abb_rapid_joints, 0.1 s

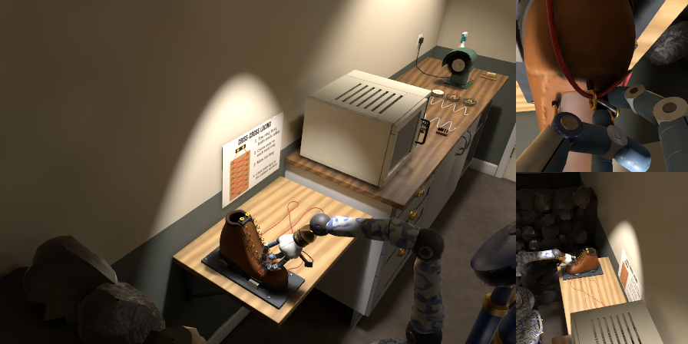R joints 39 9 44 98 8 38 -68, 607 58 908, 60 22 -77, 26 85 45, 23, tips 0 28 103, 13 8 147, -13 8 147. Torso joints 257. Base. Camera 121 1125 2038, 38 -75 -54, -87 -48 5
MoveAbsJ [39.4,8.9,44.5,97.9,8.3,38.1,-67.6], vmax, fine, tool0;
g_MoveTo 23.2;
Set_thumb [0.0,28.4,102.6];
Set_index [13.0,7.7,146.6];
Set_middle [-13.3,7.5,146.8];
Set_torso [256.6];
Set_base [0.0,0.0,0.0];

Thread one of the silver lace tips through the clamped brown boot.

MoveAbsJ [38.8,9.5,44.2,97.9,7.3,37.6,-66.8], vmax, fine, tool0;
g_MoveTo 23.6;
Set_thumb [0.0,28.3,101.7];
Set_index [13.3,7.9,146.8];
Set_middle [-13.4,7.8,146.1];
